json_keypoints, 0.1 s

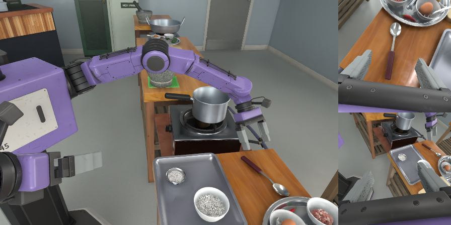R 433 -23 342, -13 83 -54, 88 35 31, 94. L 657 542 121, 58 -27 -77, -42 -91 0, 94. Camera 756 -171 661, -48 69 -55, 81 59 3
{"right": {"points": [449.5, -122.5, 406.7, 382.9, -42.7, 323.9, 483.7, -3.1, 359.5]}, "left": {"points": [587.1, 574.7, 213.0, 632.7, 490.3, 121.0, 680.5, 593.8, 120.5]}}

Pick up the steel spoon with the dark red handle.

{"right": {"points": [449.3, -122.7, 406.8, 382.7, -43.0, 324.0, 483.4, -3.3, 359.6]}, "left": {"points": [586.9, 574.5, 213.1, 632.8, 490.2, 121.2, 680.5, 593.8, 120.8]}}
